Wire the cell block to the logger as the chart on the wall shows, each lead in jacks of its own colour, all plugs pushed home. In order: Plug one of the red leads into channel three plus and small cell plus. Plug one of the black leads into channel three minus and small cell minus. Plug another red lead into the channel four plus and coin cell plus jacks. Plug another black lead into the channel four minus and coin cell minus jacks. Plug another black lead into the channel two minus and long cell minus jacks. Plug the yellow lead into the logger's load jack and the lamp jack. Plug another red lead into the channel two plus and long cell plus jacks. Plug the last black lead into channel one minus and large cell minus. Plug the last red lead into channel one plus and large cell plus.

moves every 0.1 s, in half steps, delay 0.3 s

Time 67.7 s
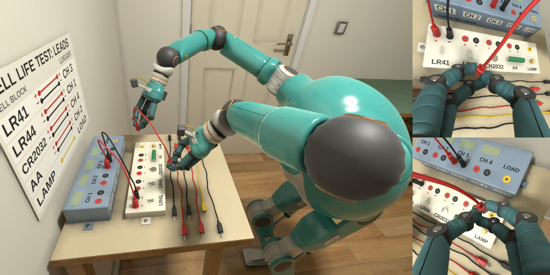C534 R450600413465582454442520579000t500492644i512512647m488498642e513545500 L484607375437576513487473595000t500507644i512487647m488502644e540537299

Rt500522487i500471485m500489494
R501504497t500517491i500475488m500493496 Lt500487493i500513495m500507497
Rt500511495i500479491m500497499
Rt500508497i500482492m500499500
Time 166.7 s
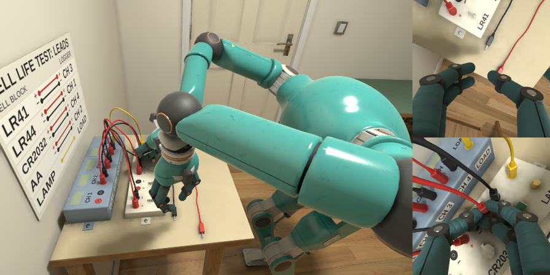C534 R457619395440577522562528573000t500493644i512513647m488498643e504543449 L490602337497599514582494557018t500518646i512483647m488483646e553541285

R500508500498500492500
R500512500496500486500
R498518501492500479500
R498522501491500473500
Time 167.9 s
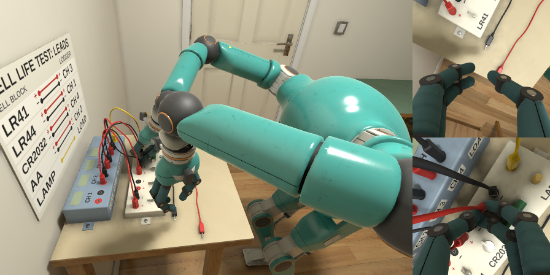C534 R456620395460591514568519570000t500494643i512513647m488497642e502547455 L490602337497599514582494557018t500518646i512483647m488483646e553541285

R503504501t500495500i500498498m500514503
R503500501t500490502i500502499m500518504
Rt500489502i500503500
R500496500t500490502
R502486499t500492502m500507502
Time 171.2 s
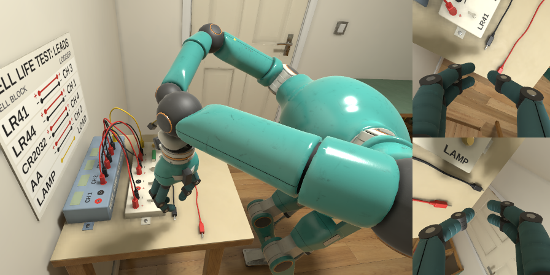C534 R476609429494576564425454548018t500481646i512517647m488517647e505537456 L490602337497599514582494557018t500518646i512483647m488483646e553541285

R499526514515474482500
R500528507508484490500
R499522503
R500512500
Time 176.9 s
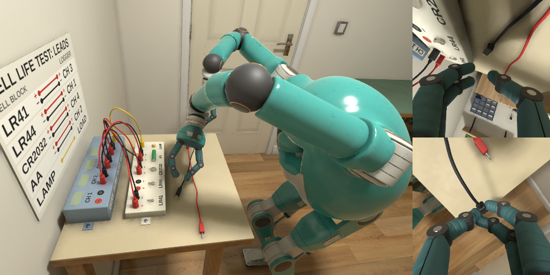C534 R505617451492598483412501547000t500492644i512512647m488498643e542547528 L491617374482566427594533506018t500518646i512483647m488483646e523541356

L485500509504494500500
L470500516508488498500
L455500522512486497500
L452500524512484497500
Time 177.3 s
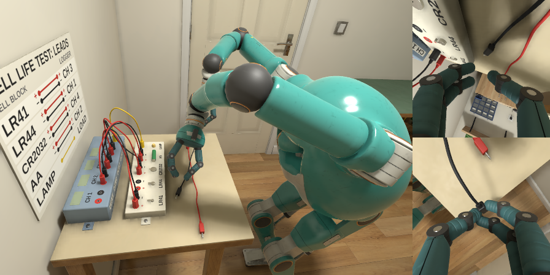C534 R505617452492598483412501547000t500492644i512512647m488499643e542547528 L490617374483566427594533507018t500518646i512483647m488483646e523541356

L465498519509488499500
L483500510504494500500
R502500499
hold
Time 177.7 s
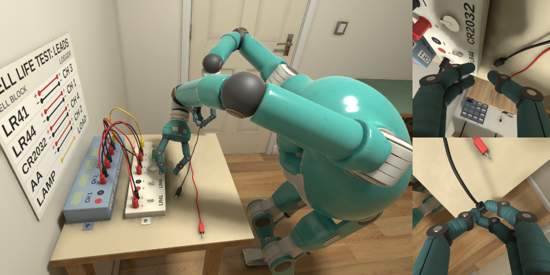C534 R505617452492598483412501547000t500492644i512512647m488499643e541547528 L481617379492572431593529520018t500518646i512483647m488483646e521546359

hold
hold
L482500509500490500500
L467500515500480500500
L467502515500478500500
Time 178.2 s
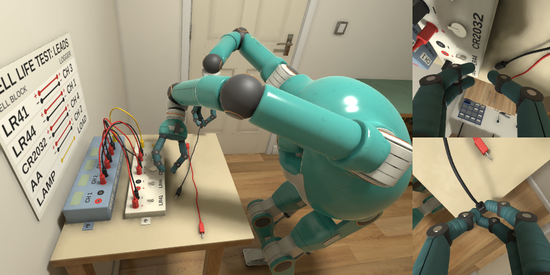C534 R505617452492598483412501547000t500492644i512512647m488499643e541547528 L480617380493573432593529522018t500518646i512483647m488483646e521548361

L470500513500482500500
L475500513500486500500
L477502512498486501500
L479502508498488501500
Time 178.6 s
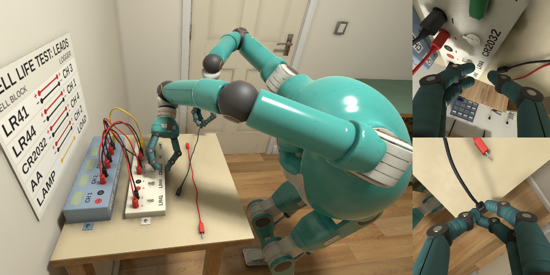C534 R505617452492598483412501547000t500492644i512512647m488499643e541547528 L474617382502573432590529533018t500518646i512483647m488483646e521555368

L487500505501492502500e529564564
L497498502e518536534
hold
hold
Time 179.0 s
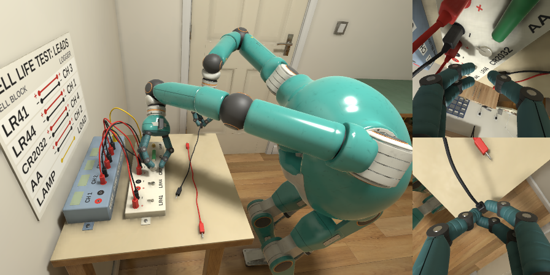C534 R505617452492598483412501547000t500492644i512512647m488499643e541547528 L470618385509573432586529542018t500518646i512483647m488483646e525568382

hold
hold
L497500502500504500500
hold
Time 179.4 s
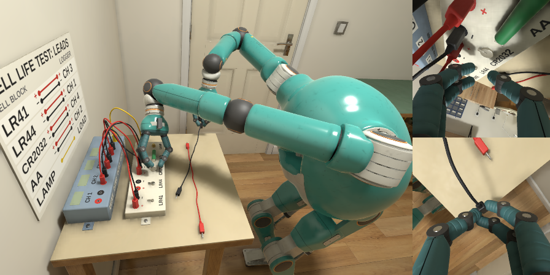C534 R505617451492598483412501547000t500492644i512512647m488499643e541547528 L469617385510573433585529544018t500518646i512483647m488483646e527572386

hold
hold
L500498500
L500498500500498500500
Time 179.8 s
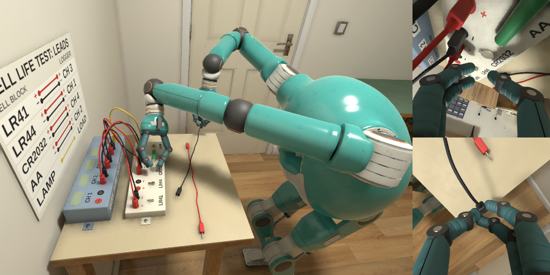C534 R505617452492598483412501547000t500492644i512512647m488499643e541547528 L469617385509573433586529543018t500518646i512483647m488483646e527572386

hold
hold
L502498503498504501500e484470465
Ri500481491 L512498500498506501500e469442432
L520496495498506501500e475442438
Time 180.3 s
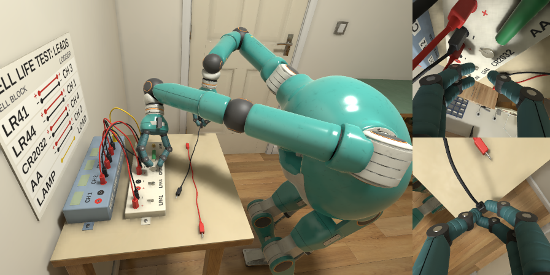C534 R505617452492598483412501547000t500492644i512512647m488499643e541547528 L469617385509573433585529543018t500518646i512483647m488483646e527572386

L523498496499506498500e489456458
Re500500500 L530496496499512498500e493448460
L540496493496518500500e498434454
L547496486494522501500e507424461
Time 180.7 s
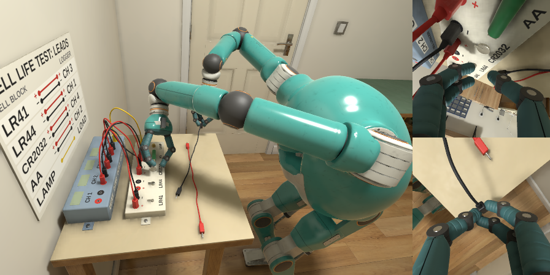C534 R505617451492598483412501547000t500492644i512512647m488499643e541547528 L471617385506572431587531540018t500518646i512483647m488483646e523563376

L556502476493528500500e511426463
L558506468493532500500
L555506467493532500500
L547504470493528500500
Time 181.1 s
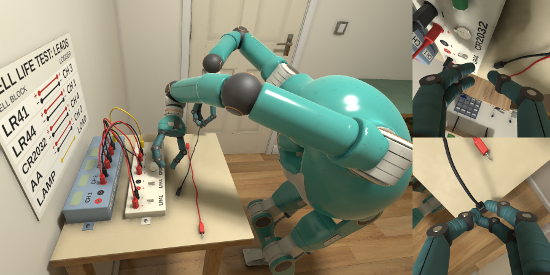C534 R505617451492598483412501547000t500492644i512512647m488499643e541546528 L480616382494569428592532524018t500518646i512483647m488483646e522549368

L526504482496516498500
L510502494499506498500
hold
hold
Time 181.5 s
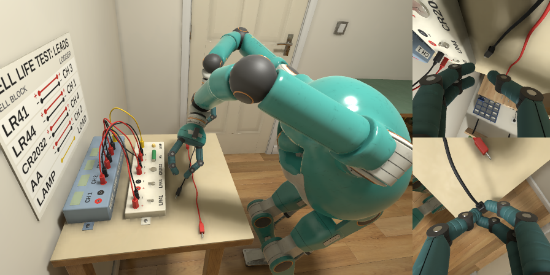C534 R505617451492598483412501547000t500492644i512512647m488499643e541547528 L490617376479566428594533503018t500518646i512483647m488483646e525538359

L498518492499498498500
L494534482499496498500
L491542482499494498500
L492542484500496500500
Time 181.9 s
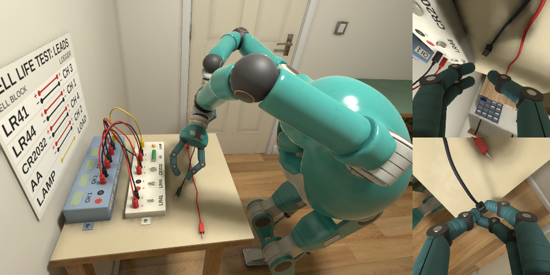C534 R505617452492598483412501547000t500492644i512512647m488499643e541547528 L491617375477566428594533500018t500518646i512483647m488483646e525537358

L497536490
L498524497
L500514500
L501512502
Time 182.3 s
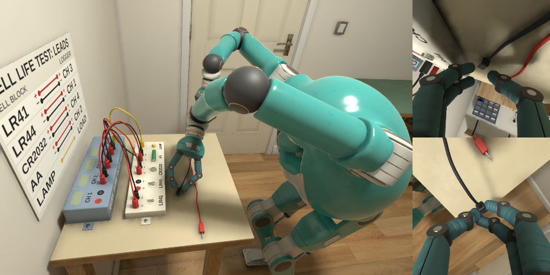C534 R505617452492598483412501547000t500492644i512512647m488499643e541547528 L490626371480565427595532503018t500518646i512483647m488483646e522543357

L498510501
Lt500504501
hold
Lt500505502
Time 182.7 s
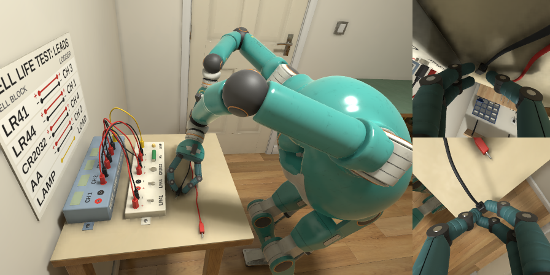C534 R506617452492598483412501547000t500492644i512512647m488499643e541547528 L490628371480565427595532503015t500515644i512483647m488483646e522545358

Lt500500502i500504500m500503500
Lt500498501i500505500m500504500
Lt500497501i500505500
Lt500497501i500505500m500504500
Lt500502501i500505500m500504500
Lt500503501i500500499m500504501
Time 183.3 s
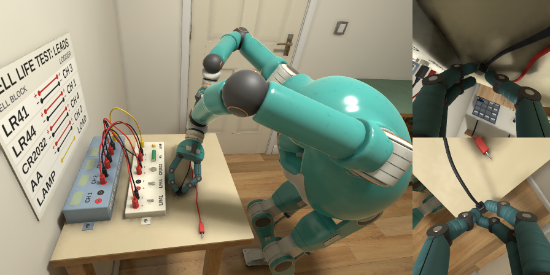C534 R506617452492598483412501547000t500492644i512512647m488499643e541547528 L490629371480565427595532503010t500513644i512486647m488486646e522545358

Li500500499m500504500
Rt500509496 Lm500505500
Lt500502501m500503500
Lt500490496i500510496m500508496
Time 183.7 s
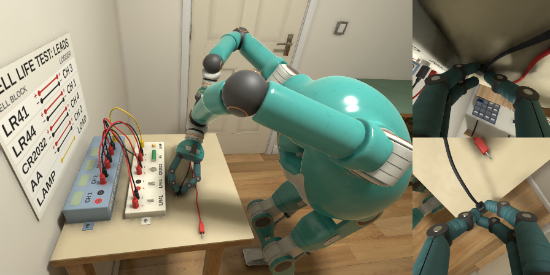C534 R505617452492598483412501547000t500492644i512512647m488499643e541547528 L490629371480565427595532503006t500512645i512488647m488490647e522545358

Lt500479489i500519492m500516491
Lt500472482i500526487m500521487
Lt500476484m500516490
Lt500477486i500527487m500514492
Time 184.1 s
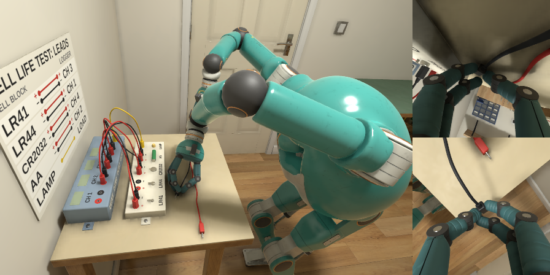C534 R505617452492598483412501547000t500492645i512512647m488498642e541547528 L490629371480565427595532503000t500509644i512487646m488497645e522545358

Li500528486
Lt500478487
hold
hold
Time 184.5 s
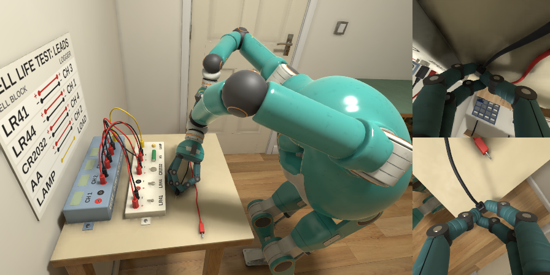C534 R505617452492598483412501547000t500492645i512512647m488498642e541547528 L490629371480565427594533503000t500506642i512487646m488502642e522545358

L501504502
L501492502
R498500497498502501500 L501478502502500499500
R494494482495510503500 L498466497510496501500t500480488i500527486m500511493e508468479
R489488467493518504500 L494460490521490504500t500485492i500522489m500507496e511458456
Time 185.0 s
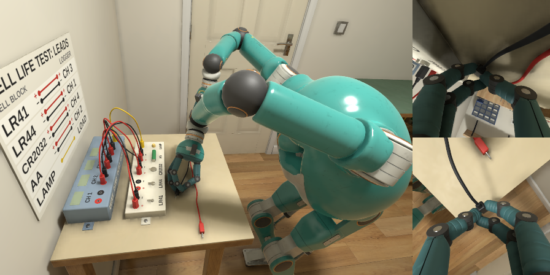C534 R505617452492598483412501547000t500492645i512512647m488498642e541547528 L490629371480565427594533503000t500506642i512487646m488502642e522545358

R485484451490526506500 L490462480533486504500t500491496i500518492m500503498
R482482439486534508500 L488464472541482506500t500494498i500516494m500501500
R481480432486536511500 L487466470545482508500
R481480432486536511500 L487466470546482510500t500492497i500515494
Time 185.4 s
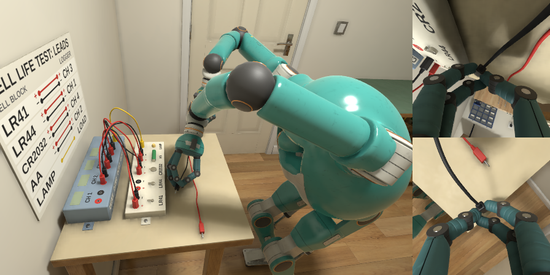C534 R504615448489597480416501554000t500492645i512512647m488498642e540546527 L489622370481571432594533509000t500507642i512487646m488502642e523539353

R481480432485536509500 L487468470545480508500
R479480433485536509500e459472447 L487470470546480507500t500490496i500515494m500503499
R479480433485536509500 L489470469546482507500
R480482431484536512500 L489470469545482508500
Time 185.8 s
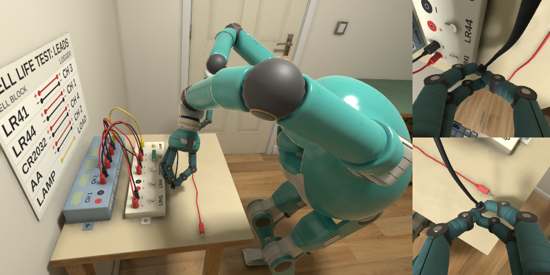C534 R500611434476594475433503574000t500492645i512512647m488498642e531542519 L487615365484588456589532532000t500508644i512488647m488501643e528532330

R478488427486538511500 L487470470545480508500i500517493m500504498e548508416
R473496423485538509500 L482474469546480507500e549514422
R473500420485536509500 L463480461545482508500
R474504418485536509500 L442486453545482508500
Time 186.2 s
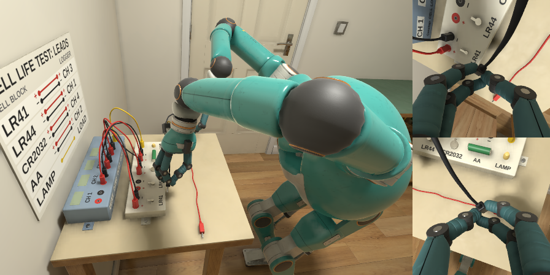C534 R495607418462589473455508589000t500492645i512512647m488498642e522537506 L484609359483598486581522554000t500508644i512487647m488501643e537532308

R474504418485536509500e463498394 L428490450545482508500
R474504418486536511500e470500392 L423494448545480508500
R473504420486534511500e479506394 L423494448545480508500t500486494i500519492m500506497
R478504427486532508500t500511496i500479490m500497499 L425496452545482508500t500483491i500521490m500509495
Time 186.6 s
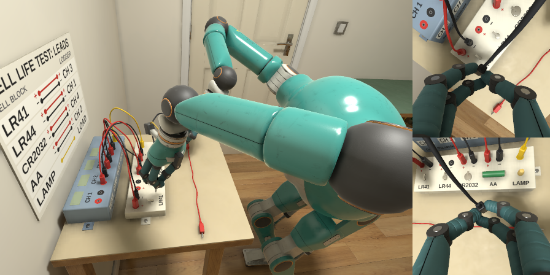C534 R489606401450583476480516597000t500492645i512512647m488498642e511535485 L476604351477596518571504571000t500508644i512488647m488501643e546538293

R485502451490522506500t500509496i500480490m500498499 L431500471537484508500t500484492m500508496
R491502477495510503500 L445512493527488507500i500522490
R497500495i500481491 L463516515515494505500t500481490i500524488m500510495
R500500500 L482516525t500482490m500509495
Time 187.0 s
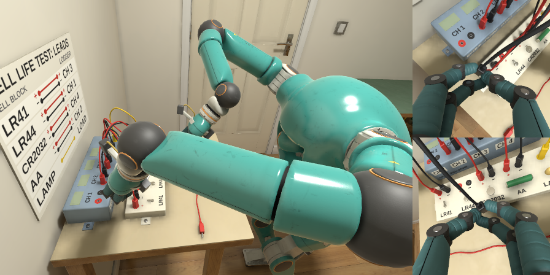C534 R483607383439577483505526597000t500491645i512512647m488498643e506536462 L458602341467583545560482578000t500508644i512488647m488502643e547548286

L494508517t500488494i500519491m500505497
Lt500491496i500517493m500502499
hold
hold
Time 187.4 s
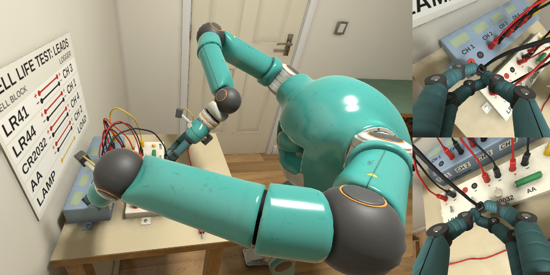C534 R481607380437576484509528596000t500491645i512511647m488498642e505537458 L450605343462576553556473578000t500507644i512488647m488503643e543554288

hold
L491504512
L479508524
L471510534
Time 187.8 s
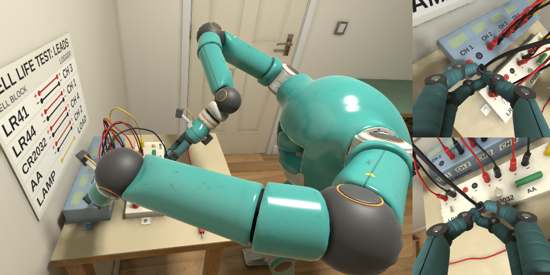C534 R482607380437576484509528596000t500491645i512511647m488498642e505537458 L449605343462576553556474578000t500508645i512488647m488502643e543554288

L469512535499502498500
L478514525
L488516514
L495516508
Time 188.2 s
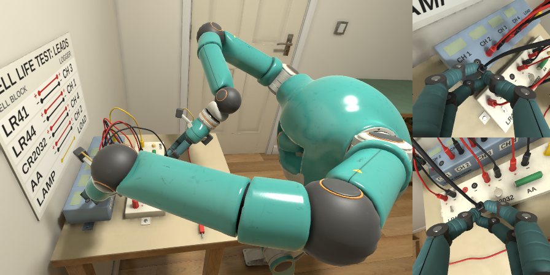C534 R482607380437576484509528596000t500491645i512511647m488498642e505537458 L446607348462576553556474578000t500508645i512488647m488502643e538555292

L498518504
L498518501e499500503
L500516500
L502512499500500500500t500488494i500518491m500504497
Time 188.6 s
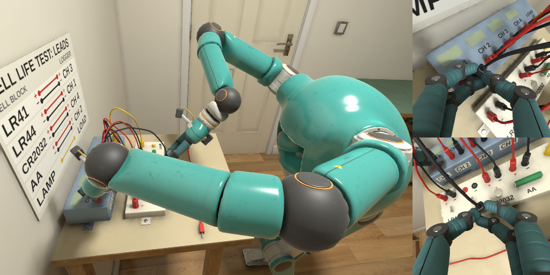C534 R482607380437576484509528596000t500491645i512511647m488498642e505537458 L442610352463576553557474578000t500508645i512488647m488502643e534558296

L502512499t500485492i500520490m500507496
L500510500t500482490i500523489m500509495
Lt500479488i500525487m500511493
Lt500476486i500527485m500513492
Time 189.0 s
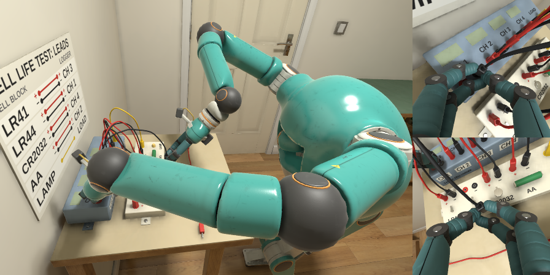C534 R482607380437576484509528596000t500491645i512511647m488498642e505537458 L442612352462576553557474578000t500508645i512488647m488502643e534558296

Lt500474484i500529484m500514491
hold
L500508500i500530483
L500514500
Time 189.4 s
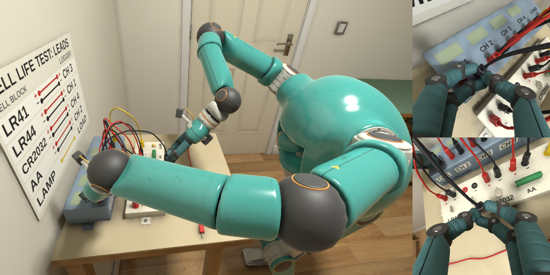C534 R482607380437576484509528596000t500491645i512511647m488498642e505537458 L442613352462576553557474578000t500508644i512488647m488504642e534558296

L502520499
L502528499
L502532499
L500534500
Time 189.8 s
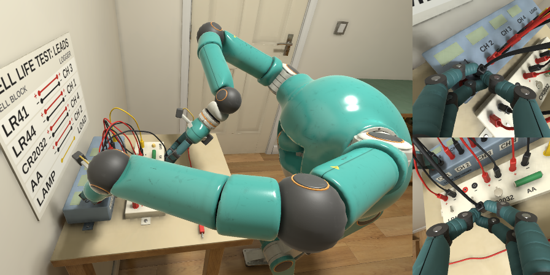C534 R482607380437576484509528596000t500491645i512511647m488498642e505537458 L442613352462576553557474578000t500507644i512488647m488504642e534559296

L500528500
Lt500473482i500527487
hold
hold
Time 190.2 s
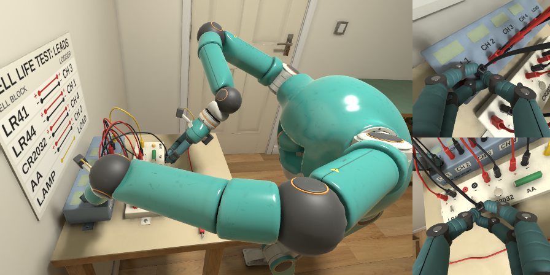C534 R482607380437576484509528596000t500491645i512511647m488498642e505537458 L442615352461575554557474578000t500507644i512488646m488505642e534560296

hold
Rt500511495i500482492 L502518499t500480489i500520492m500509495
L502510499t500494497i500506498m500503498
L502504499t500501500i500499500m500499500
L502500499t500502500i500498500m500498500
L500500500t500503500i500497500m500497500
